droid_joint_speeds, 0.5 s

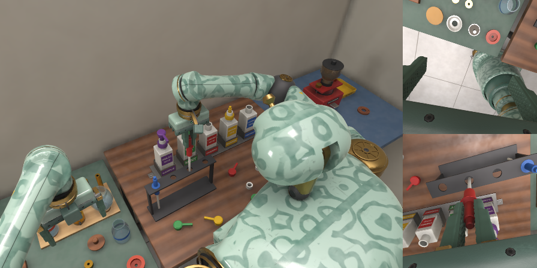R joints 98 18 -76 93 136 -129 -52, 481 -47 285, 0 1 -100, 11 99 1, 13. L joints 117 73 -88 120 152 -130 96, 388 339 328, 0 0 -100, -1 -100 0, 110. Torso joints 305. Base. Camera -65 345 993, 55 -44 -71, -61 -79 2

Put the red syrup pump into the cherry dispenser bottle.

[0.29, 0.17, 0.02, -0.40, 0.38, -0.32, -0.29, 0.93, 0.00, 0.00, 0.00, 0.00, 0.00, 0.00, 0.00, 0.00, 0.001, 0.000, 0.000, 0.000]
